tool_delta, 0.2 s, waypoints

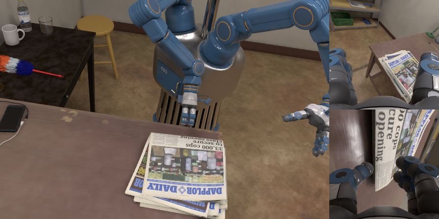R 189 972 983, -5 73 -68, -5 -68 -73, 34, tips 0 -29 116, 15 27 117, -15 27 117. L 521 743 728, -71 31 -63, -70 -36 61, 115, tips 0 72 116, 15 -71 117, -15 -71 117. Camera 1833, 7 68 73, 100 -10 0

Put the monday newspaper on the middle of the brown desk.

R503494509499500501501t500500500i500500500m500500500 L500500500
